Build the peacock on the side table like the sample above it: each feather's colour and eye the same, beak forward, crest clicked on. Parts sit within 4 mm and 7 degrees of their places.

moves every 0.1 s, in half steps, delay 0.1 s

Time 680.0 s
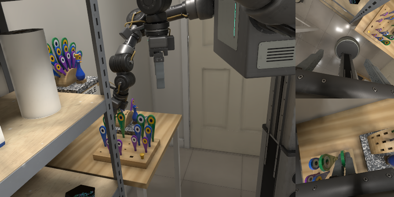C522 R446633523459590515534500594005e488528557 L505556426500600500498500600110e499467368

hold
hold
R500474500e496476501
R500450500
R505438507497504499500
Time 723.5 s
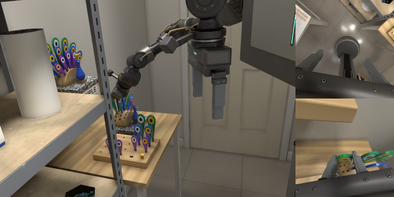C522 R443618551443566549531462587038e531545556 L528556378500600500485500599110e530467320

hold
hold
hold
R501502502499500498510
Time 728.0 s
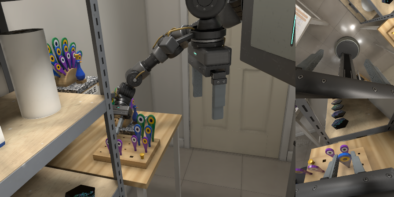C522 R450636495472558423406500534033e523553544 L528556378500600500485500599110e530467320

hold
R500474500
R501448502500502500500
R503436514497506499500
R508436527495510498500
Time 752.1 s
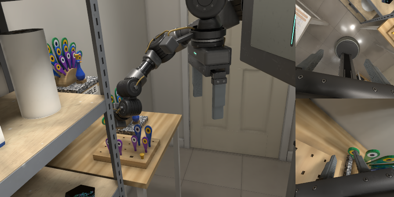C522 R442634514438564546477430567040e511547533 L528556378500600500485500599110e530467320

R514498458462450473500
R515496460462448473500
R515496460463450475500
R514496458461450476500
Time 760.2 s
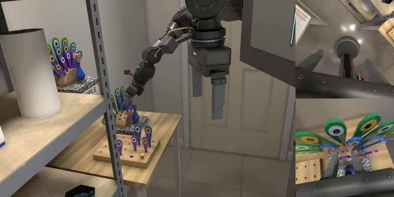C522 R462625560446582519533500594034e546528572 L528556378500600500485500599110e530467320

R548430444498456505505
R542440425498442505500
R534458413496436506500
R525474407495432508500
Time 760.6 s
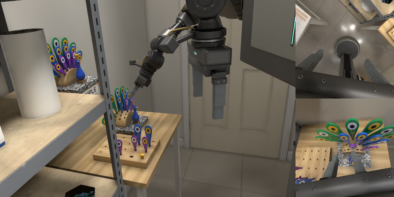C522 R471612547440580500501502600039e557520577 L529556378500600500485500599110e530467320

R519490408495432508500
R515502409496434506500
R515512407496432506500
R513520408495432508500e465520485
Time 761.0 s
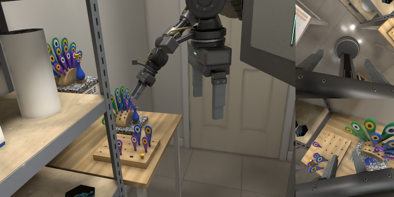C522 R475611529443577470456503590039e557521577 L528556378500600500485500599110e530467320

R511526409495432508500e452520479
R508530407495434508500e443528472
R507536410496436506500
R507542416498444505500
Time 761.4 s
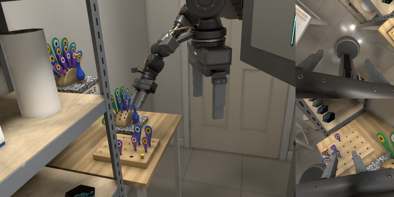C522 R477616510460572444420502559039e546526572 L528556378500600500485500599110e530467320

R505542432498456505500
R504540458499472503500
R504528482498486501500
R504514492
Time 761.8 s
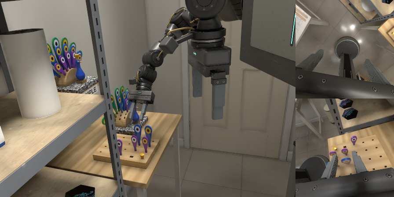C522 R478625498475571434406500535039e537533565 L528556378500600500485500599110e530467320

hold
hold
hold
hold
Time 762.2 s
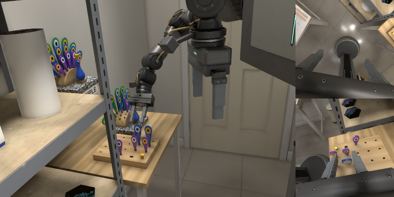C522 R478626497476570433406500534039e537533565 L528556378500600500485500599110e530467320

R498514501
R498532501
R500542500502500499500
R500542500
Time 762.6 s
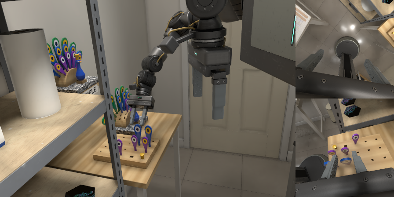C522 R478631497476571433406500534039e536536563 L528556378500600500485500599110e530467320

R500534500
R502524499
R500512500
hold
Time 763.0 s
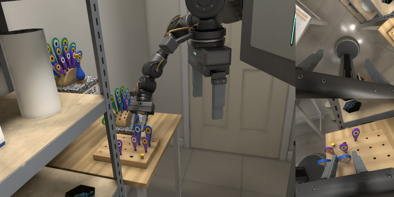C522 R478636498476571434406500534039e535539561 L528556378500600500485500599110e530467320

hold
R500498500500500500461
hold
hold
hold
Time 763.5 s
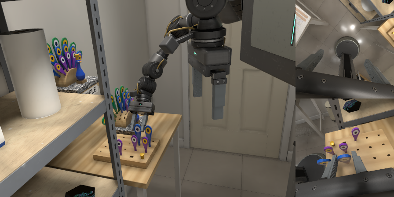C522 R478636498476571434406500534033e535539561 L528556378500600500485500599110e530467320

hold
hold
R500474500
R500446500501502502500
R496426501508514504500
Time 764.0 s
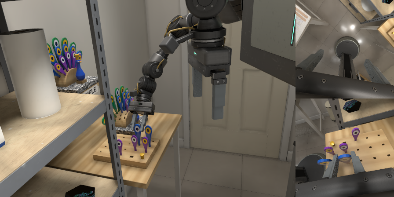C522 R478633498476571434406500534033e536536564 L528556378500600500485500599110e530467320

R491422505516528509500
R482430515524540513500
R473448525531548514500
R464466528533552515500
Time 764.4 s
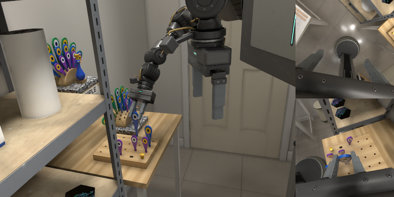C522 R475619500458576451416489553033e542528569 L529556378500600500485500599110e530467320

R461482532533554515500e475500486
R457496533533554515500e457514471
R457506533533554515500e441522456
R455514534533554515500
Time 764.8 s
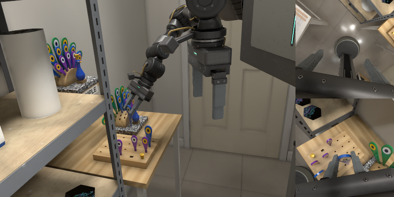C522 R467615507439578489443466575033e535530565 L528556378500600500485500599110e530467320

R452520537536556517500
R447524541536556517500
R443526542534554517500
R441532549534554517500
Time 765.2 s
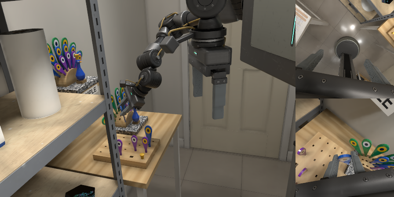C522 R457619515434568531479443579033e520541548 L528556378500600500485500599110e530467320

R444538555535554515500
R451540557530550512500
R458540554526544512500
R472532546518530508500
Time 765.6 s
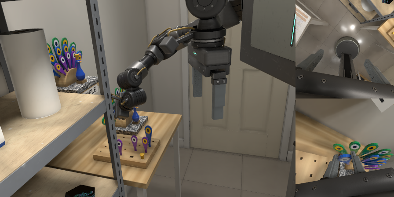C522 R445626526446551567512426566033e512555526 L528556378500600500485500599110e530467320

R487524533512516504500
R496514518
hold
hold
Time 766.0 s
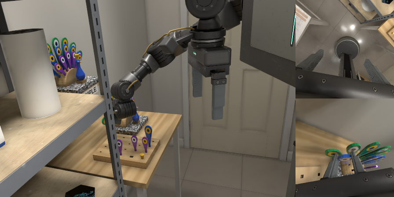C522 R442630532452544576521422558033e510557521 L528556378500600500485500599110e530467320

hold
hold
hold
R503502501
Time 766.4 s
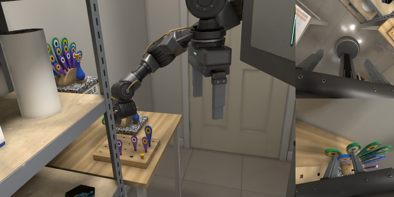C522 R442630532452544576521422559033e510557521 L528556378500600500485500599110e530467320

R504504505
R505506509
R503506509
R503508509
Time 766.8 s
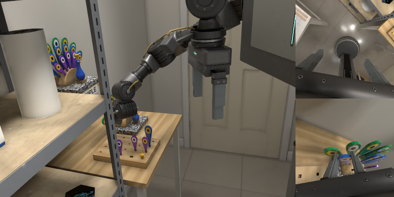C522 R443631533452544576521422559033e511557522 L528556378500600500485500599110e530467320

R503506509
R503506509
R503508508
R503508508
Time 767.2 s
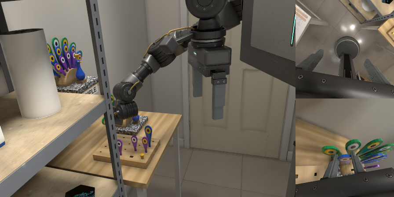C522 R444633535452544576521422559033e511557522 L528556378500600500485500599110e530467320

R503508508
R503508509
R503508509
R503508508
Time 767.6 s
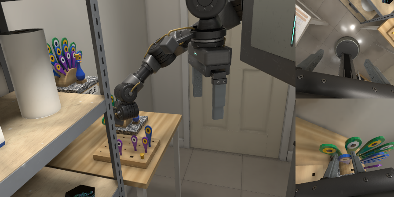C522 R444634537452544576521422559033e511557523 L528556378500600500485500599110e530467320

R503508508502502499500
hold
R501502502500500500500
hold
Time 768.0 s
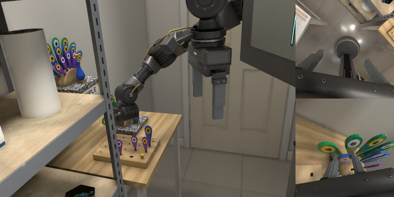C522 R445635538453543577521421558033e511557522 L528556378500600500485500599110e530467320

hold
R500500500500500500510
R500500500500500500507
hold
hold
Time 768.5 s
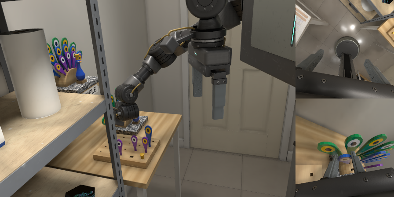C522 R445635538452544576521421558043e511557522 L528556378500600500485500599110e530467320

R503498497
R514490480
R525480463499498498500
R536472448491486493500
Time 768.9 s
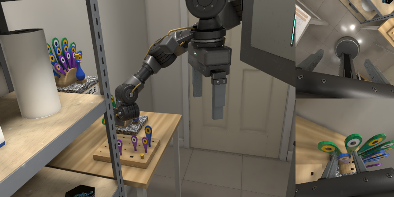C522 R447634535452544576521421558040e513558524 L528556378500600500485500599110e530467320

R542468442483472487506
R544470447477460483500
R545476455473452480500
R548482463471450479500
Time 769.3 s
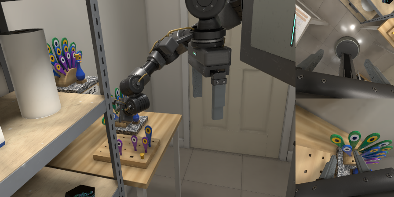C522 R455628524442557558500429570046e517551539 L528556378500600500485500599110e530467320

R551488466470450477500
R552490468469450475500e549414593
R551490466468450476500
R553488465466448478500
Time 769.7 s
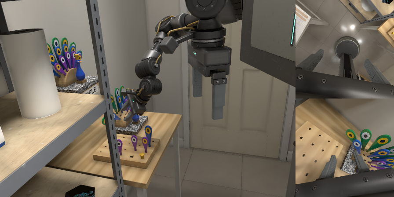C522 R465626517439575523464447577046e526534557 L528556378500600500485500599110e530467320

R553488465467448480500
R555492465469448479500
R557496464468448478500
R561502463468448478500
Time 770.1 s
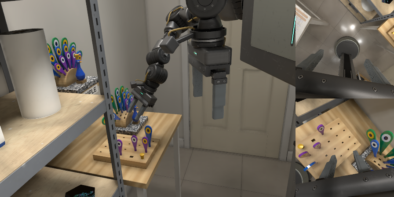C522 R476624510449585485432471567046e538527567 L529556378500600500485500599110e530467320

R563506464469450479500
R561514464472454481500
R553518465477460483500
R534522470483472487500
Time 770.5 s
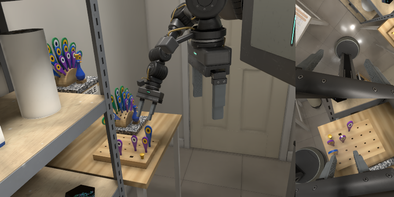C522 R488626502471584454410493544046e541527569 L529556378500600500485500599110e530467320

R515524477489484493500
R506516487
hold
R500500500500500500500
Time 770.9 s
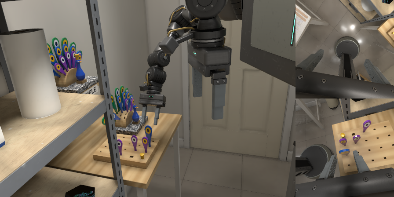C522 R491629498480582446406500535046e539529567 L528556378500600500485500599110e530467320

hold
R499502498
R496516489
R490532478499500498500
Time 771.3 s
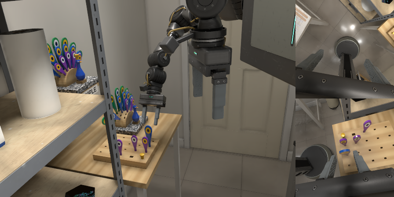C522 R491630498480582446406500535046e538530567 L529556378500600500485500599110e530467320

R491536476
R492528479e475516479
hold
R499504498
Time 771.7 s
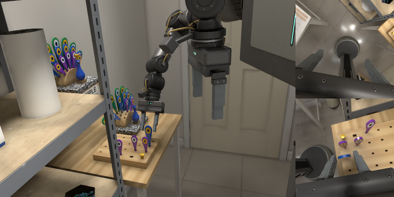C522 R490637494481582446406501534046e533534563 L528556378500600500485500599110e530467320

hold
R500500500500500500460
R500500500500500500460
R499500498500498500460
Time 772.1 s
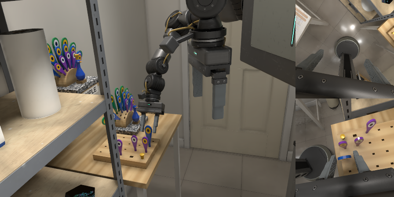C522 R490637494481582446406501535039e533534563 L529556378500600500485500599110e530467320

R500500500500498500467
R500500500500500500500
hold
hold
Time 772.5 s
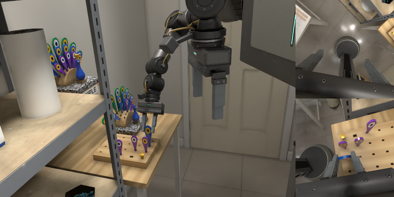C522 R490637494481582446406501534033e533534563 L528556378500600500485500599110e530467320

hold
hold
R500474500
R500448500502502499500
R493422505505512502500
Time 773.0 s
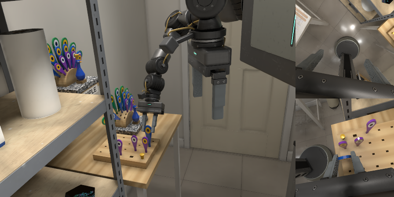C522 R490633494481582446406501534033e535531564 L528556378500600500485500599110e530467320

R485412510510526505500
R469416526515542507500
R456432542519552510500
R447454554521558509500
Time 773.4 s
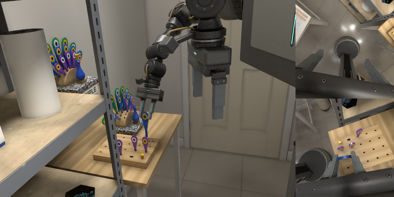C522 R485617498467585459416494554033e540523569 L529556378500600500485500599110e530467320

R445474554521558509500
R444490555521558511500
R444496555523558511500e450500467
R444502557523560511500e435500458
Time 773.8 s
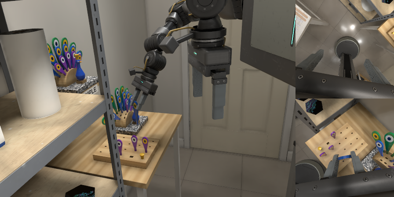C522 R474612509450586489445479581033e535522566 L528556378500600500485500599110e530467320

R443508559523560511500
R442514562523558511500
R437516566523558511500
R435520571522558509500
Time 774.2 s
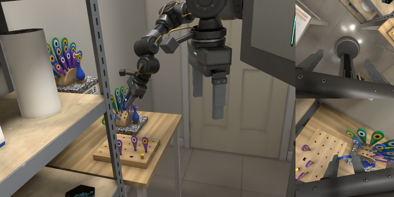C522 R463613522446581523483463591033e521524555 L528556378500600500485500599110e530467320

R433522574522558509500
R443524570518550508500
R455524562515540507500
R471522549510526505500
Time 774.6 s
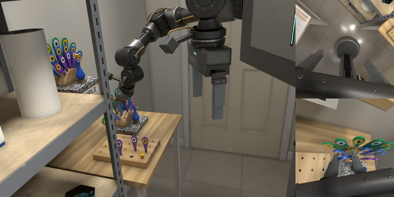C522 R450617537456573552520451585033e510531540 L528556378500600500485500599110e530467320

R484520532507514502500
R495514517503506501500
hold
hold
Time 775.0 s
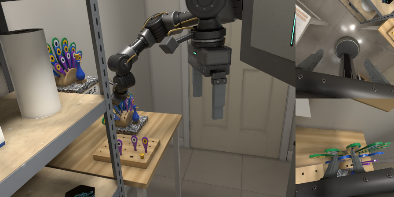C522 R447621542460570559529448581033e509533537 L528556378500600500485500599110e530467320

R500500500
hold
R501504504
R504508505
R505510507
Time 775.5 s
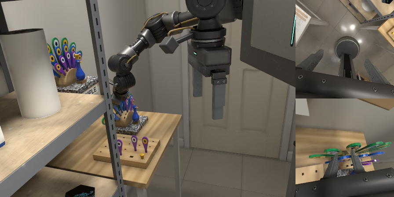C522 R447621543460570559529448581033e509534538 L528556378500600500485500599110e530467320

R504508505
R502510506
R501510504
R501510504
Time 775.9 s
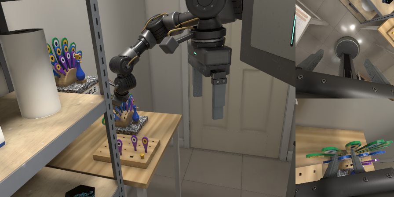C522 R447623544460570559529448581033e509535538 L528556378500600500485500599110e530467320

R503510503502500499500
R504510505
R502510506
R502510506
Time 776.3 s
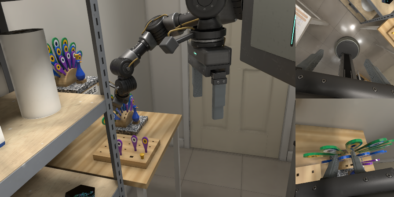C522 R448625545460570560528447580033e510536538 L528556378500600500485500599110e530467320

R502510506
R502510506502500499500
R501508504
hold
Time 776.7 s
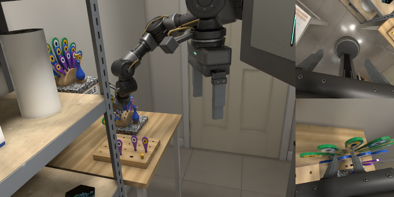C522 R448628546461570560528447580033e510537537 L528556378500600500485500599110e530467320

hold
hold
R501500502500500500510
R501500502500500500507
hold
